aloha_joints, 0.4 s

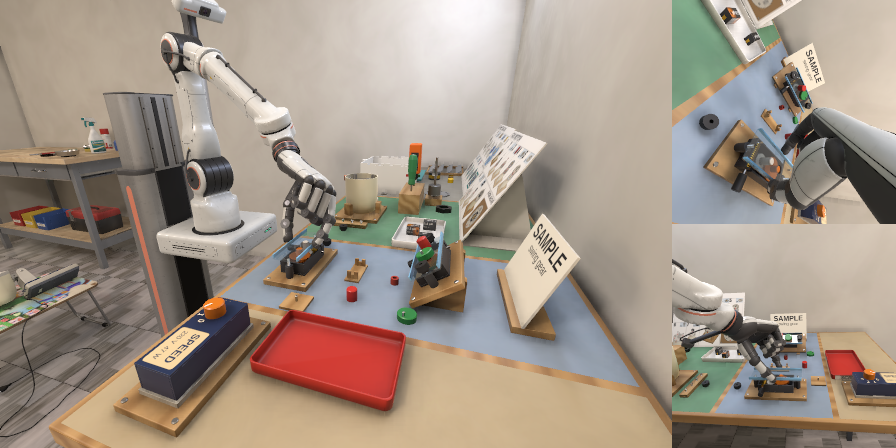R joints 17 -12 136 -62 24 22, 488 -223 77, -7 -49 -87, 99 -14 0, 33, tips 21 29 177, 21 104 178, 9 63 89, -14 60 80, -31 60 72. Torso joints 391. Base. Camera 775 -805 340, -31 89 -34, 95 32 -3
[0.302, -0.207, 2.381, -1.086, 0.418, 0.383, 0.24, 0.021, 0.029, 0.177, 0.021, 0.104, 0.178, 0.009, 0.063, 0.089, -0.014, 0.060, 0.080, -0.031, 0.060, 0.072, 0.391, 0.000, 0.000, 0.000]

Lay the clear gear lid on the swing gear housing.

[0.305, -0.186, 2.398, -1.158, 0.386, 0.470, 0.13, 0.021, 0.037, 0.176, 0.022, 0.095, 0.177, 0.009, 0.063, 0.089, -0.015, 0.061, 0.080, -0.030, 0.059, 0.073, 0.391, 0.000, 0.000, 0.000]
